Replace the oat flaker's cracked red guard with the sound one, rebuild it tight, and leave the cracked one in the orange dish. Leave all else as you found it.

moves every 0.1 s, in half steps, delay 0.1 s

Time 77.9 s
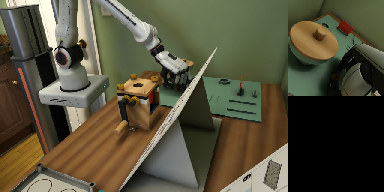C527 R531613482499600500591501459008t524544654i525583657m509564589r485561580l469560572e419492523

R496500499
hold
hold
hold
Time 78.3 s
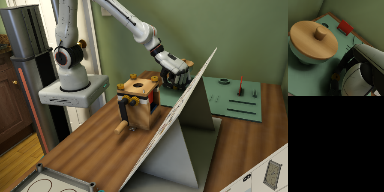C527 R531613482499600500591501459008t525544654i525583657m509564589r485561580l469560572e419492523

Rt500503499i501497499
Rt500501500i500499500
Rt500499500i500501500
Rt500498500i499502500
Rt500498500i500502500
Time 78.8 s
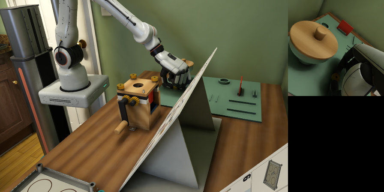C527 R531613482499600500591501459010t524543655i525584657m509564589r485561580l469560572e419492523

Rt500497500i500503500
Rt500493500i499512500m500499506r500497504l501497503
Rt499494500i498513500m500499508r501496505l500498504
Rt500498500i498512500m500499508r500497509l501497508
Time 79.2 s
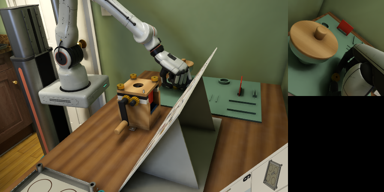C527 R531613482499600500591501459018t524538655i525592656m509563592r485559582l469558574e419492523

Ri499507500m500500508r500499506l501500505
R500488500t500502500i499504500m500499508l501499503
R500472500i500501500r500500503l501500502
R498450500i500497500m500500504r500500503l500500502
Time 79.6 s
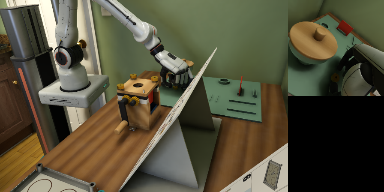C527 R531611482499600500591501459023t524537655i523601656m509562603r486557589l469556580e419492523

R498434500i501495500r500500503l500500502
R498420498m500500501r500500503l500500503
R500406500
R497398496
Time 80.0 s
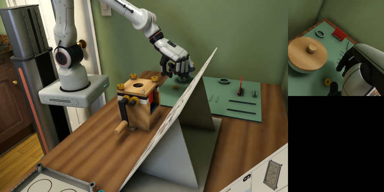C527 R531596482499600500591500459020t524538655i524596656m509562606r486557593l469556583e412490525

R492398489l501499501
R484408470
R472420447
R464442430
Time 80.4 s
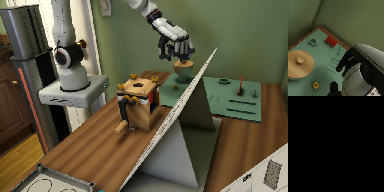C527 R529575478500600500591500459020t524538655i524596656m509562606r486557594l470555585e405489528

R456466415
R452486408
R452496406
R452498408
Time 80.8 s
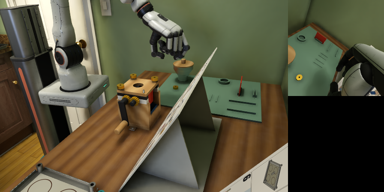C527 R519569460500600501591501459020t524538655i524596656m509562606r486557594l470555585e404489527

R450500408
R453500410
R456504415
R464514434
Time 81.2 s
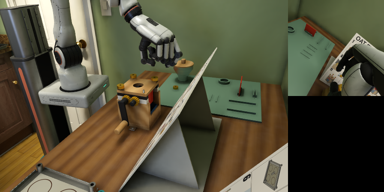C527 R510569442500600501591501459020t524538655i524596656m509562606r486557594l470555585e406490522

R476530457
R489538479
R495536493
R498524500
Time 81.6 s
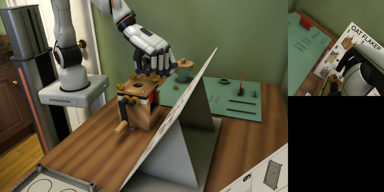C527 R505576432499600502591501459020t524538655i524596656m509562606r486557594l470555585e409491517

hold
hold
hold
hold
hold
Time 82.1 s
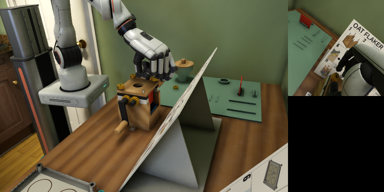C527 R505578431499600501591501459020t524538655i524596656m509562606r486557594l470555585e409491517

R500500502
hold
R498498502
R498498502
hold
Rt500502500i500498500
Rt500504500i500496501
hold
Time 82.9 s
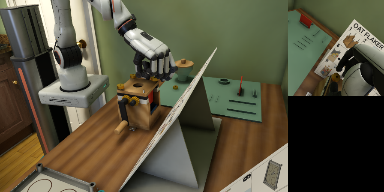C527 R505578432499600501591501459019t524538655i524596656m509562606r486557594l470555585e409491517

Rt500503500i500495500
Ri500495500
Rt501502500i501495500
Rt500502500i500495500
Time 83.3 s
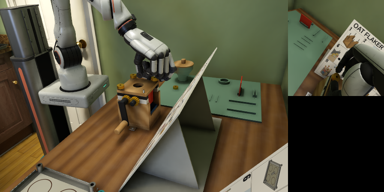C527 R505578432499600501591501459013t524542655i524591657m509562605r486557594l470555585e409491517

Rt500503500i501494500
Rt500503500i501495500
Rt500499499i500499499
Rt500501499i500498498m500500499r500500499l500500499
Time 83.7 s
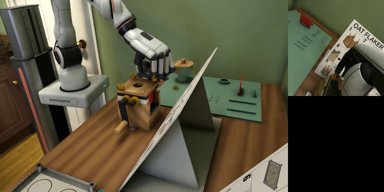C527 R505578432499600501591501459008t524544655i525586657m509562605r486557594l470555585e409491517

Rt501504498i501496497m500500496r500500496l501501496
Rt501506498i501495498m500499495
R498490500m500500495r500500496l501501496
R498484500t500506498i500494498m500500495r500500496l501501496
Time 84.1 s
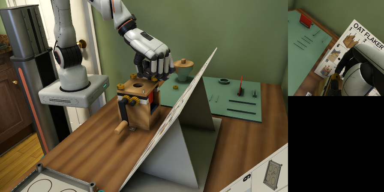C527 R505578432499600501591501459007t525544654i526585656m509562602r486557590l470556581e409491517

R498476500m500500496r500501496
R501472504i501494498m500500496r500501496l500501497
R508466517t501506498m500500496r500501496l500501497
R517468534
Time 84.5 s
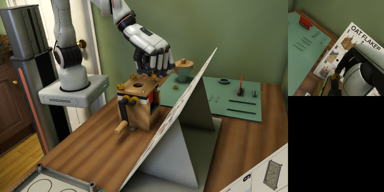C527 R505574432499600501591501459007t524545654i525584657m509561596r486558586l470557577e408491518

R528480557m500500496r500501496l500501497
R537492576
R543498589m500501497r499501497l500501498
R545500591
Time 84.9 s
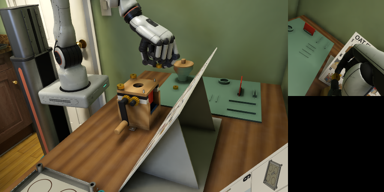C527 R511570443499600501591501459007t525545654i525585657m509562592r486558581l469559574e406490523

R546506592m500502498r499502499l500501499
R545514590
R540534583
R534554570
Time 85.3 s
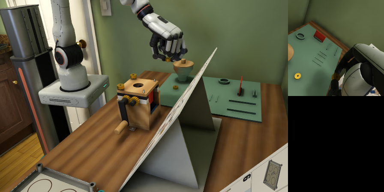C527 R521571463499600500591501459008t525545654i525585657m509564589r485560580l469560573e405489527

R523578549
R512590529
R504598512
R500596502
